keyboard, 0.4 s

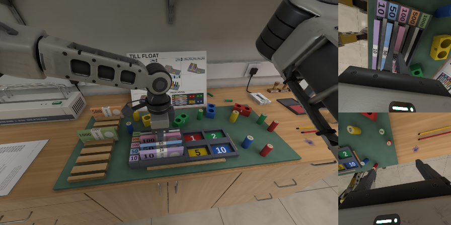R 477 214 323, 0 100 0, 99 0 13, 110. L -30 335 272, 0 100 0, -12 0 99, 11. Base. Camera 436, 0 65 76, 100 0 0

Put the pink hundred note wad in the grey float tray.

L> f10 z15
